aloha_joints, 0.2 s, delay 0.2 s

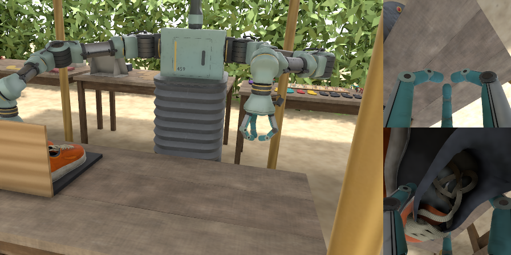R joints 81 62 -107 57 123 -79 107, 491 -586 50, 0 0 -100, -3 -100 0, 130, tips 0 -73 146, 64 37 146, -64 37 147. L joints 87 49 -85 102 125 -113 -20, 501 266 193, 0 0 -100, 35 94 0, 17, tips 0 16 132, 14 -8 132, -14 -8 132. Torso joints 395. Base. Camera 1448 172 535, -94 -11 -32, -13 99 5
[1.515, 0.848, -1.486, 1.775, 2.184, -1.973, -0.353, 0.12, 0.000, 0.016, 0.132, 0.014, -0.008, 0.132, -0.014, -0.008, 0.132, 1.420, 1.079, -1.873, 0.987, 2.152, -1.378, 1.866, 0.92, 0.000, -0.073, 0.146, 0.064, 0.037, 0.146, -0.064, 0.037, 0.147, 0.395, 0.000, 0.000, 0.000]

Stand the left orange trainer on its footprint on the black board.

[1.515, 0.848, -1.486, 1.775, 2.184, -1.973, -0.353, 0.12, 0.000, 0.016, 0.132, 0.014, -0.008, 0.133, -0.014, -0.008, 0.132, 1.437, 1.088, -1.875, 1.007, 2.149, -1.392, 1.885, 0.92, 0.000, -0.074, 0.147, 0.065, 0.037, 0.146, -0.065, 0.037, 0.147, 0.395, 0.000, 0.000, 0.000]
